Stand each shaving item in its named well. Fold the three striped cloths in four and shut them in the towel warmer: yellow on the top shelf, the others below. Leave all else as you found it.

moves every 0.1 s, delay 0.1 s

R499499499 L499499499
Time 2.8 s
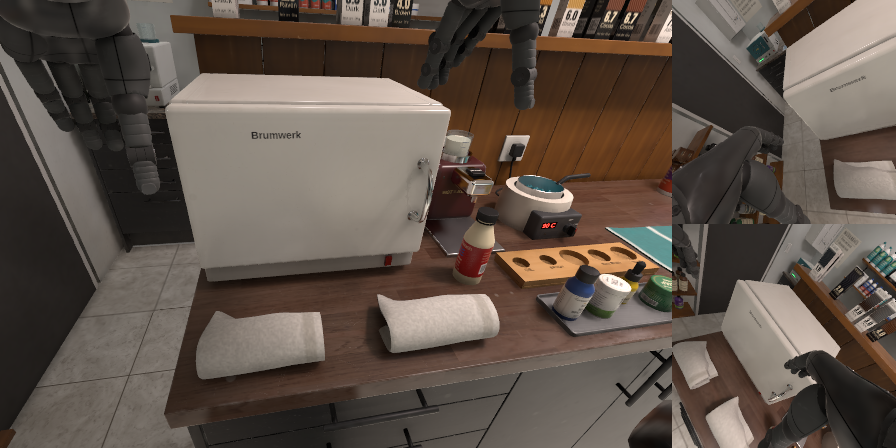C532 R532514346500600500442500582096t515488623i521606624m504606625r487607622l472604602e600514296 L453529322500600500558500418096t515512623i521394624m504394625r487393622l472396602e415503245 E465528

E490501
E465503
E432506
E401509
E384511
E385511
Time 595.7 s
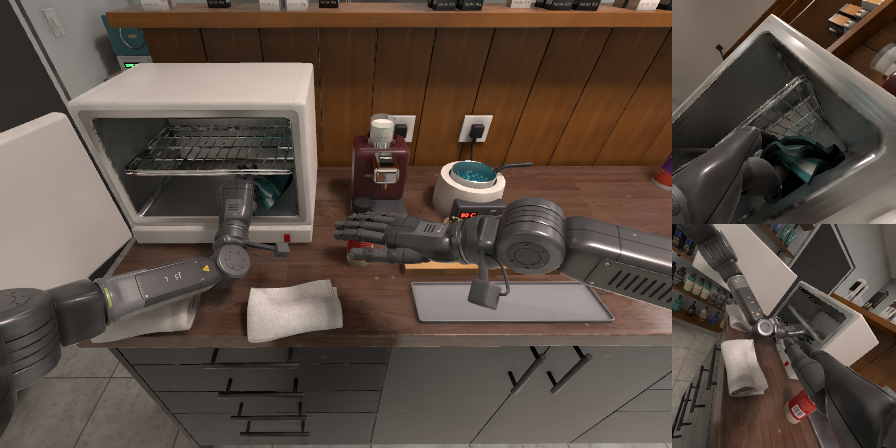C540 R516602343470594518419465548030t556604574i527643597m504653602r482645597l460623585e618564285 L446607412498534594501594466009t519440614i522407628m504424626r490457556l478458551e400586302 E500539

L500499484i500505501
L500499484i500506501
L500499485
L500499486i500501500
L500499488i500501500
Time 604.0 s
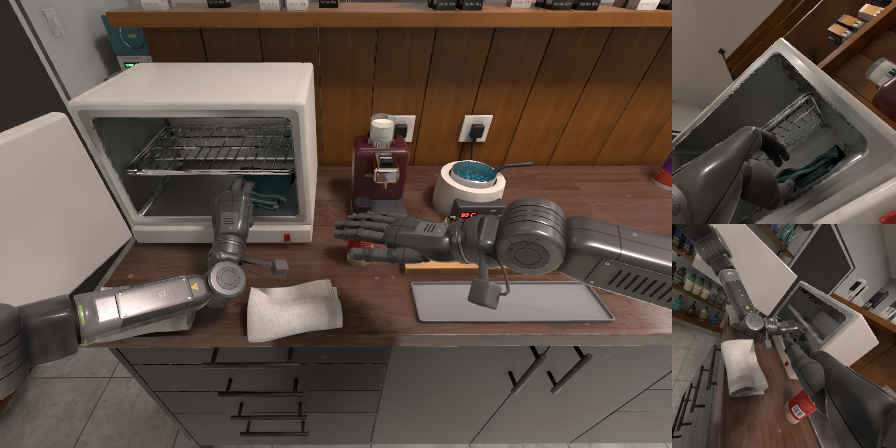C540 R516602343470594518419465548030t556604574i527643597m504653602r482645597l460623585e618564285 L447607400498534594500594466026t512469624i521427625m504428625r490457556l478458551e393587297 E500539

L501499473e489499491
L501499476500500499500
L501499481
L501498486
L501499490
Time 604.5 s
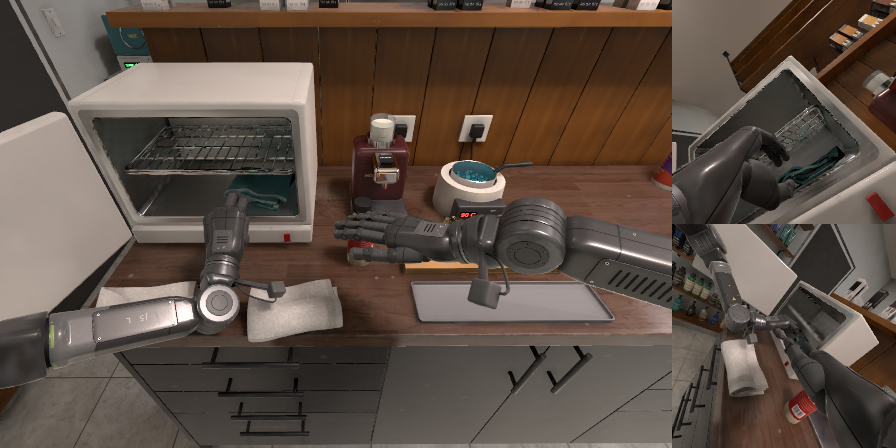C540 R516602343470594518419465548030t556604574i527643597m504653602r482645597l460623585e618564285 L448607387498535594501594465026t512469624i521427625m504428625r490457556l478458551e387587292 E500539

hold
hold
hold
B498500500
B488499501
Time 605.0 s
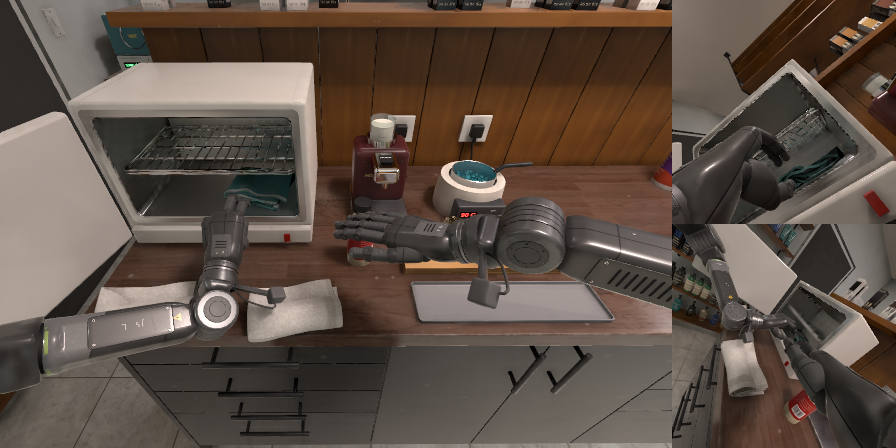C540 R516602343470594518419465548030t556604574i527643597m504653602r482645597l460623585e618564285 L448607385498534594501594466026t512469624i521427625m504428625r490457556l478458551e386587291 E500539

B473498502
B459497503
B451496503
B451496503
B461497503
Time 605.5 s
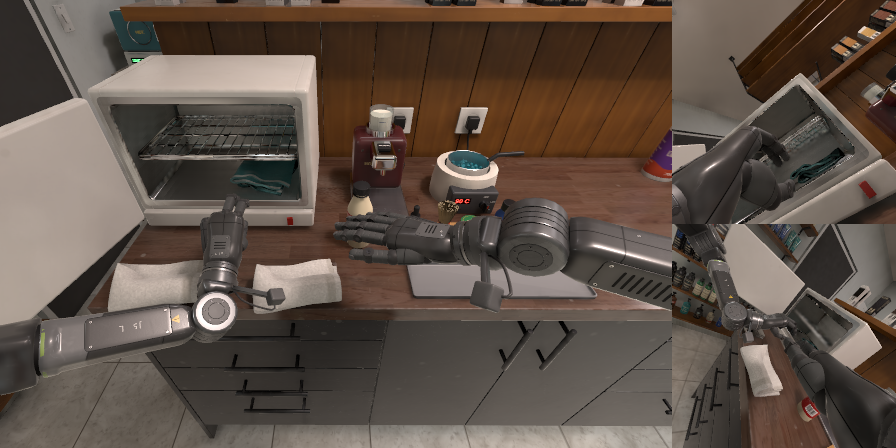C540 R516602342470594518419465548030t556604574i527643597m504653602r482645597l460623585e618564287 L448607384498534594501594466026t512469624i521427625m504428625r490457556l478458551e386587294 E500539

L500503506 B476498502
B492498501
B501496500
B502492500
B501487500
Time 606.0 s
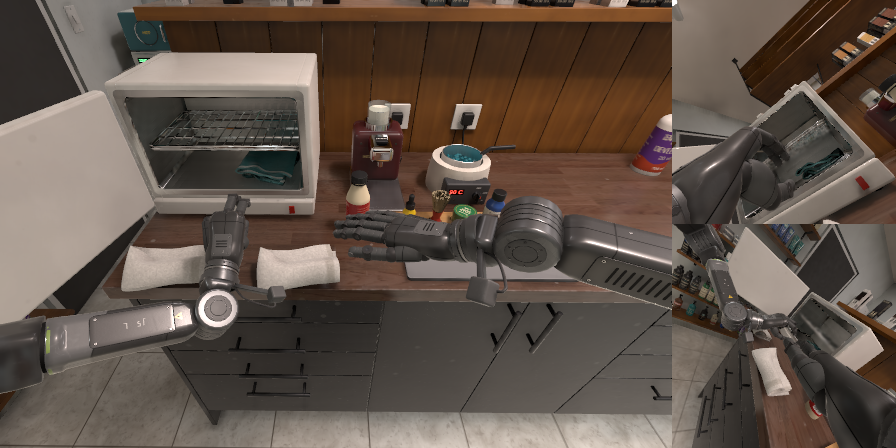C540 R516603343470594517419466548030t556604574i527643597m504653602r482645597l460623585e617564285 L448608386498535594501594465026t512469624i521427625m504428625r490457556l478458551e387587291 E500539

B499482500
B498477500
B498472500
B499468500
B499464500
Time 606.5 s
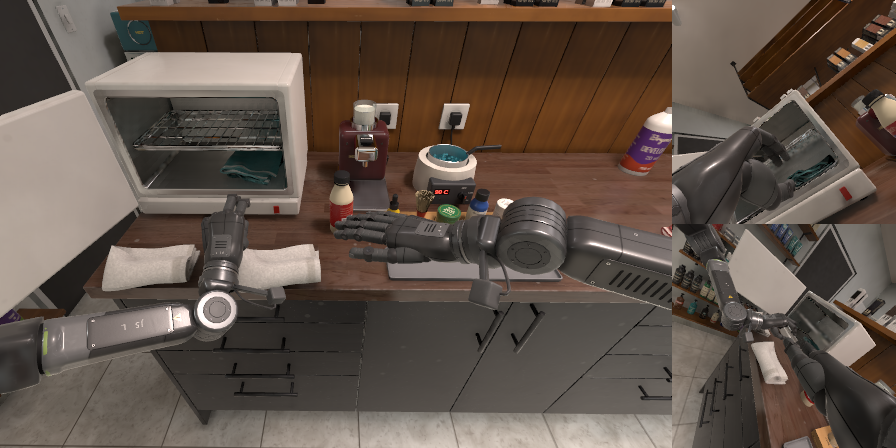C539 R516602343470594518419465548030t556604574i527643597m504653602r482645597l460623585e617564285 L448607385498534594501594466026t512469624i521427625m504428625r490457556l478458551e385587292 E500539

B499460500
B498455500
B498452500
B498448500
B498445500
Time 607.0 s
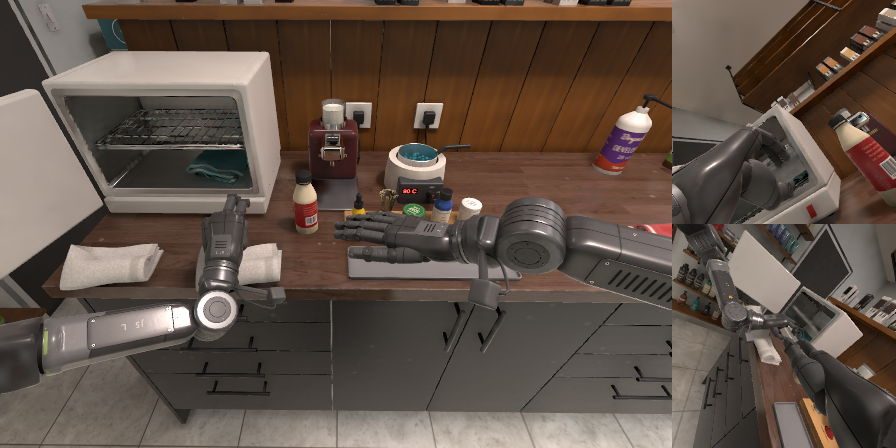C539 R516602343470594518419465548030t556604574i527643597m504653602r482645597l460623585e615564285 L448607385498534594501594466026t512469624i521427625m504428625r490457556l478458551e384587291 E500539

B497442500
B497439500
B498437500
B498434500
B497432500
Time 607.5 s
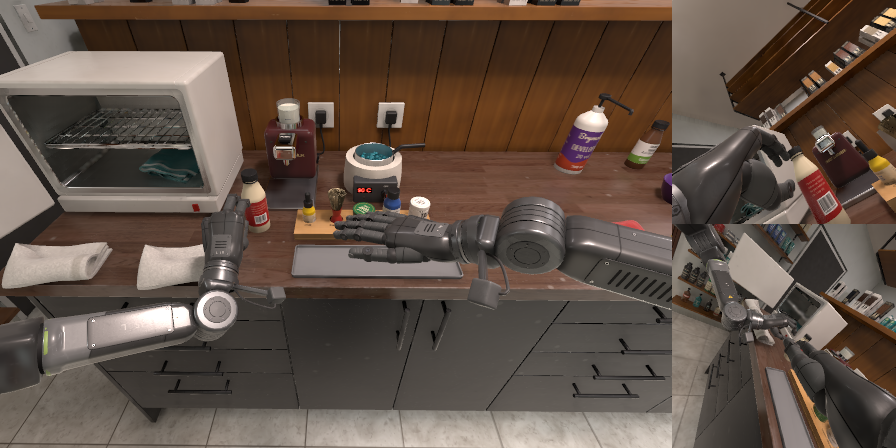C539 R516602343470594518419465548030t556604574i527643597m504653602r482645597l460623585e615564285 L448607385498534594501594466026t512469624i521427625m504428625r490457556l478458551e383587292 E500539

B497430500
B497428500
B497429500
B497429500
B497428500
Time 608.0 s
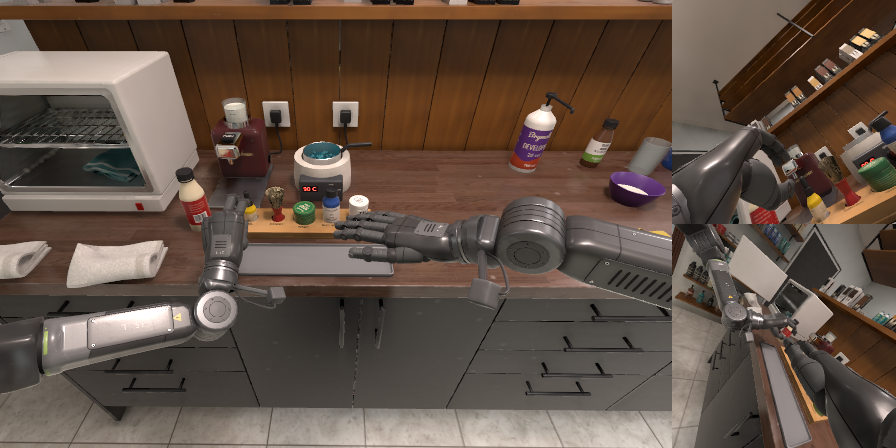C540 R515602343470594518419465548030t556604574i527643597m504653602r482645597l460623585e613564285 L448607385498534594501594466026t512469624i521427625m504428625r490457556l478458551e382587292 E500539

B497427500
B497428500
B498429500
B498429500
B497430500
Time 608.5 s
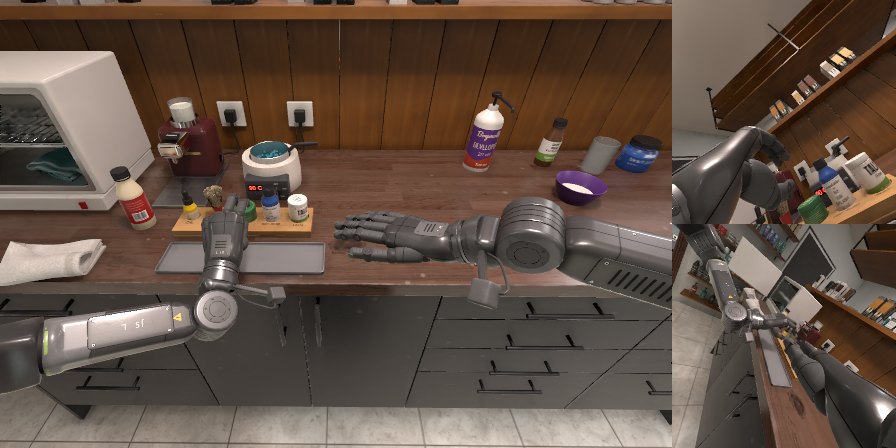C539 R516602343470594518419465548030t556604574i527643597m504653602r482645597l460623585e614564285 L448607385498534594501594466026t512469624i521427625m504428625r490457556l478458551e382587292 E500539

B497433500
B497433500
B498436500
B498438500
B498442500
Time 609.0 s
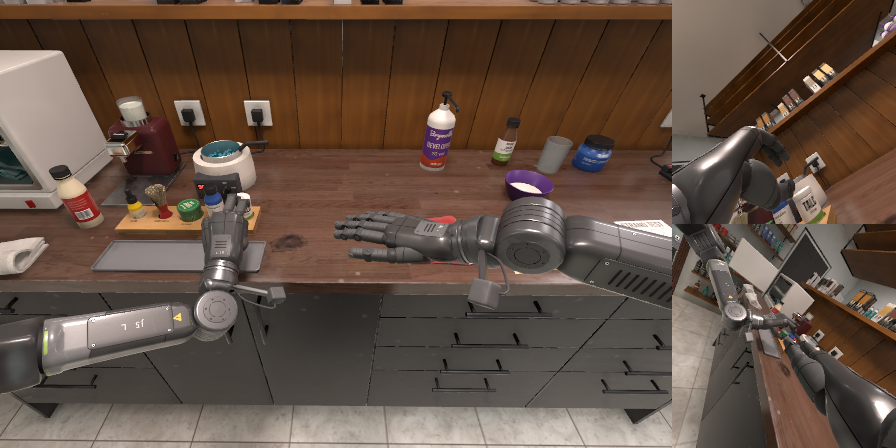C539 R515602343470594518419465548030t556604574i527643597m504653602r482645597l460623585e614564285 L448607385498534594501594466026t512469624i521427625m504428625r490457556l478458551e383587292 E500539

B497444500
B498447500
B498450500
B498454501
B498459500
